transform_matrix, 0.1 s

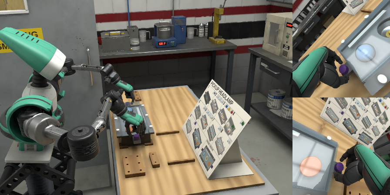R 472 -125 87, 1 1 -100, 98 -20 1, 22, tips 14 21 124, 15 73 125, 6 43 71, -10 41 62, -21 40 56. L 470 247 86, 0 0 -100, -98 22 0, 22, tips 16 -21 124, 15 -73 125, 7 -44 69, -10 -41 62, -21 -40 56. Base. Camera 348 -1269 773, 14 91 -40, 99 -17 -3
right matrix: 0.204 0.979 0.009 0.472 0.979 -0.205 0.013 -0.125 0.014 0.006 -1.000 0.087; gripper: 0.022; thumb: 0.014 0.021 0.124; index: 0.015 0.073 0.125; middle: 0.006 0.043 0.071; ring: -0.010 0.041 0.062; little: -0.021 0.040 0.056
left matrix: -0.219 -0.976 0.004 0.470 -0.976 0.219 -0.002 0.247 0.001 -0.005 -1.000 0.086; gripper: 0.022; thumb: 0.016 -0.021 0.124; index: 0.015 -0.073 0.125; middle: 0.007 -0.044 0.069; ring: -0.010 -0.041 0.062; little: -0.021 -0.040 0.056
base: 0.000 0.000 0.000

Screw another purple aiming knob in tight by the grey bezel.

right matrix: 0.204 0.979 0.009 0.472 0.979 -0.204 0.013 -0.125 0.014 0.007 -1.000 0.087; thumb: 0.015 0.021 0.124; middle: 0.006 0.043 0.074; ring: -0.010 0.041 0.064; little: -0.021 0.040 0.058
left matrix: -0.218 -0.976 0.004 0.470 -0.976 0.218 -0.002 0.247 0.001 -0.005 -1.000 0.086; thumb: 0.015 -0.022 0.124; index: 0.015 -0.072 0.125; middle: 0.007 -0.044 0.073; ring: -0.010 -0.040 0.065; little: -0.021 -0.040 0.057
